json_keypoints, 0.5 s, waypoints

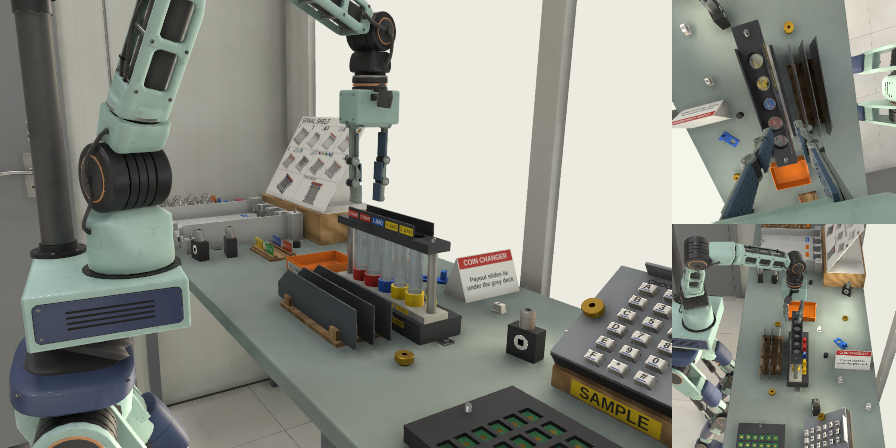R 448 -22 234, 0 1 -100, -100 -8 0, 38. Base. Camera -27 -887 383, 42 88 -21, 90 -43 0
{"arm": {"points": [448.6, -22.7, 353.6, 477.0, -19.6, 233.5, 419.2, -24.4, 233.8]}, "base": [0.0, 0.0, 0.000]}

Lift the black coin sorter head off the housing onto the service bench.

{"arm": {"points": [470.5, -63.1, 350.4, 499.1, -60.7, 230.3, 441.3, -65.5, 230.5]}, "base": [-0.2, 0.0, 0.000]}
